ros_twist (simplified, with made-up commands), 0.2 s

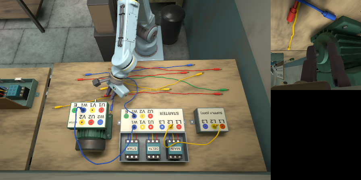R -134 -468 83, -45 -41 -80, 68 -73 0, 17. Base. Camera 13 -753 779, -3 40 -92, 100 -1 -4

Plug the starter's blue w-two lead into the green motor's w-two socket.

twist: {linear: {x: -0.019, y: -0.022, z: -0.059}, angular: {x: -0.28, y: 0.27, z: 0.58}}
gripper: {position: 0.017}
cmd_vel: {linear: {x: 0.000, y: 0.000}, angular: {z: 0.00}}
